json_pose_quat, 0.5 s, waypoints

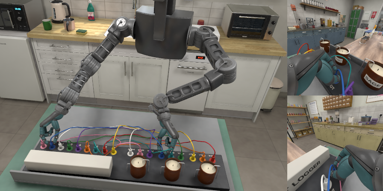R 795 -325 91, 50 29 -81, 52 -86 1, 9, tips 15 30 124, 15 65 124, 7 43 74, -10 40 66. L 689 179 93, 56 -19 -80, -33 -94 -1, 9, tips 15 -30 124, 15 -64 125, 6 -44 74, -10 -40 66. Base. Camera 1387 269 899, -78 -21 -59, -28 96 3
{"right": {"position": [0.795, -0.325, 0.091], "rotation": [0.076, -0.917, -0.258, -0.295], "gripper": 0.009, "thumb": [0.015, 0.030, 0.124], "index": [0.015, 0.065, 0.124], "middle": [0.007, 0.043, 0.074], "ring": [-0.010, 0.040, 0.066]}, "left": {"position": [0.689, 0.179, 0.093], "rotation": [0.047, 0.936, -0.162, 0.310], "gripper": 0.009, "thumb": [0.015, -0.030, 0.124], "index": [0.015, -0.064, 0.125], "middle": [0.006, -0.044, 0.074], "ring": [-0.010, -0.040, 0.066]}, "base": [0.000, 0.000, 0.000]}

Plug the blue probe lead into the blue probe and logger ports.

{"right": {"position": [0.787, -0.330, 0.122], "rotation": [0.074, -0.919, -0.256, -0.290], "gripper": 0.010, "thumb": [0.015, 0.031, 0.124], "index": [0.015, 0.065, 0.125], "middle": [0.007, 0.043, 0.073]}, "left": {"position": [0.679, 0.181, 0.123], "gripper": 0.000, "thumb": [0.016, -0.035, 0.123], "index": [0.016, -0.058, 0.124], "middle": [0.006, -0.044, 0.073], "ring": [-0.010, -0.040, 0.065]}}
